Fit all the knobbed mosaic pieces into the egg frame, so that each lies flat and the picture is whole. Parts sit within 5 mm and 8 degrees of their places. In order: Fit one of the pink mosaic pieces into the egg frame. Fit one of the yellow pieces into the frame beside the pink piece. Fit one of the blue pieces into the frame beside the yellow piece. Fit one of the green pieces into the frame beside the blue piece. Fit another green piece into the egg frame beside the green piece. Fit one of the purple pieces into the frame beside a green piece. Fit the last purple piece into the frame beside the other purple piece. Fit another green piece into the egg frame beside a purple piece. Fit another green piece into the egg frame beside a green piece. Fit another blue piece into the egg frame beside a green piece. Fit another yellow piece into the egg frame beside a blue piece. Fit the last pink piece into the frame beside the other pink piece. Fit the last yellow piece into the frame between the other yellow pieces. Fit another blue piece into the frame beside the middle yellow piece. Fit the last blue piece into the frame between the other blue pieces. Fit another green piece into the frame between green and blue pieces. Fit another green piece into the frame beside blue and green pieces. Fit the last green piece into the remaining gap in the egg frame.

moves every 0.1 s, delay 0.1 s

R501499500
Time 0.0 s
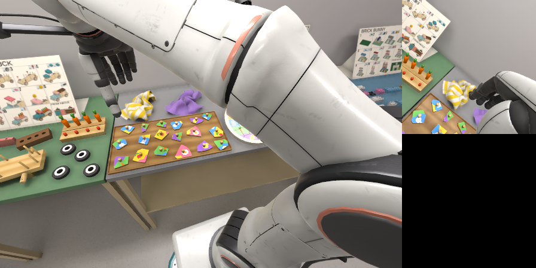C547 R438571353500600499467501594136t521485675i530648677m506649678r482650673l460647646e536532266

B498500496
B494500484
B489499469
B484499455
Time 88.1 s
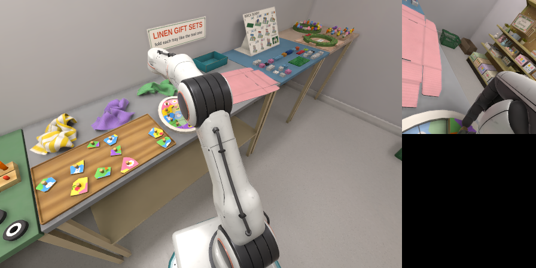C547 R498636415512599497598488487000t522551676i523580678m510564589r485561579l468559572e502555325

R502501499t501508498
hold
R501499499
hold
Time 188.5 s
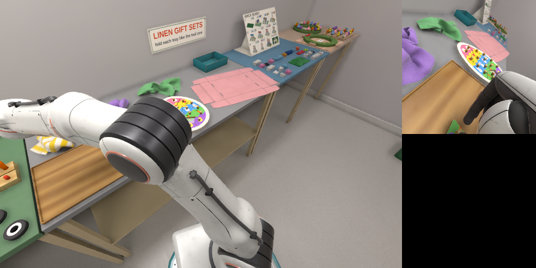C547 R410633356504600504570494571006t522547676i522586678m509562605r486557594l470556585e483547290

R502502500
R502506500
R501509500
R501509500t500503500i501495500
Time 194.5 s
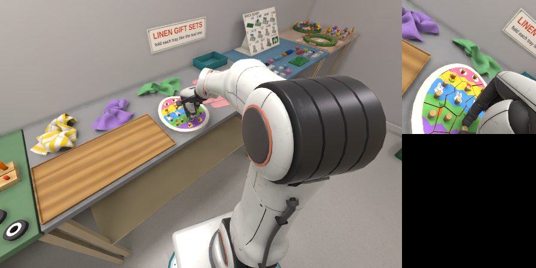C547 R485637404497600505452494588001t522550676i523580678m509564590r485560580l469559572e527533282

Rt500497500i500502500
Rt500497500i499503500
Rt500495500i499507500m500500503r500500504l501498504
Ri499507500m500498510r500498505l500498504
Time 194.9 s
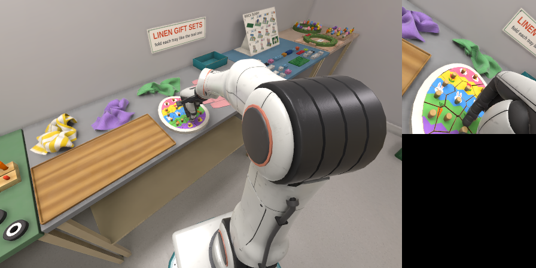C547 R485637404497600505452494588005t521547676i523583678m509564590r486560580l469559572e527533282

Rm500500508r501496506l501498508
Ri499503500m500500504r500498508l501498506
Rm499500503l501500504
Rt500502500i500498500m499499508r500501507l501499505
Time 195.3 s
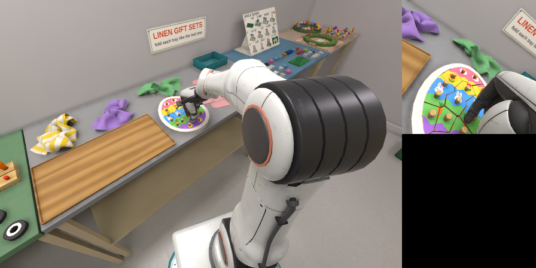C547 R485637404497600505452494588012t521543676i522590678m510563598r486557589l470556581e527533282

R500498500i500498500m499499507r500500503l501500503
R500494500t500503499i500497499m500500503r500500501l501500501
R501487499t500496500i500504500
R501478499t500484501i499516501m500501500r500500501l500500501
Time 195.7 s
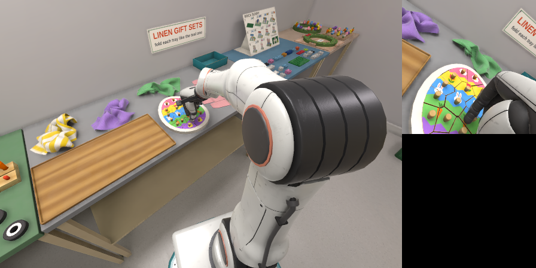C547 R485636404497600505452494588007t521546676i522587677m509562605r486557593l470556584e527532281

R503468500t500476501i499523501m500500501
R507462501i499519500
R512457502t500489500
R516455502
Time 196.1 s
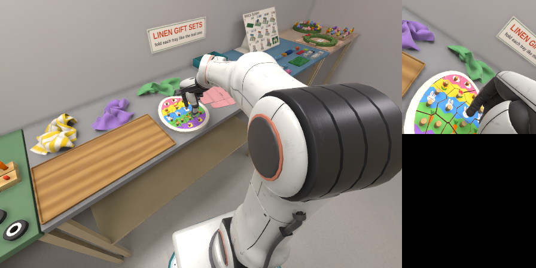C547 R487621405497600506452494588042t521523677i521610678m509562605r486557594l470556585e528532276

R520454503
R523453504
R524455505
R522459504
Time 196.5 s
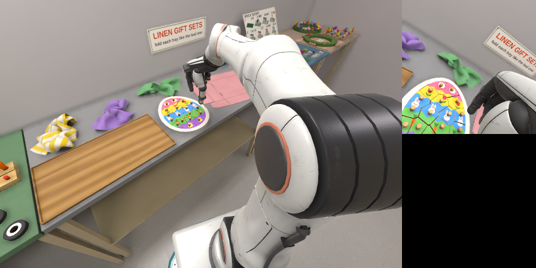C547 R496601407497600506452493588045t521521677i521612678m509562605r486557594l470556585e528532274

R518466503
R513475502
R508485502
R504493501
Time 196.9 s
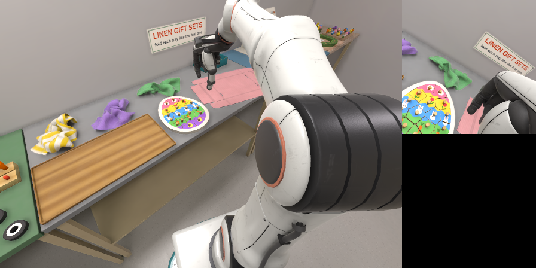C547 R502588408497600506452494588045t521521677i521612678m509562605r486557594l470556585e528532275

hold
hold
hold
hold
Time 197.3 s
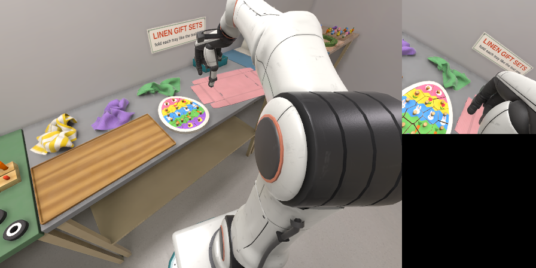C547 R503587409497600505452494588045t521521677i521612678m509562605r486557594l470556585e528532275

hold
hold
hold
hold
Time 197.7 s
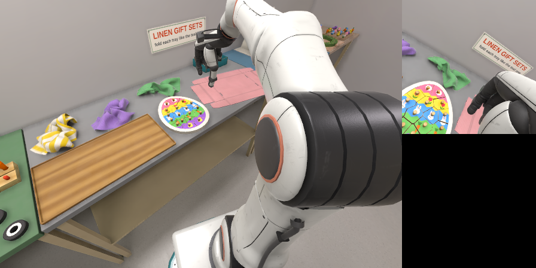C547 R503587409497600505452494588045t521521677i521612678m509562605r486557594l470556585e528532275

hold
hold
hold
hold
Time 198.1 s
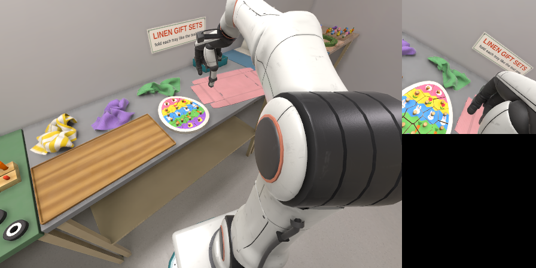C547 R503587409497600505452494588045t521521677i521612678m509562605r486557594l470556585e528532275

done
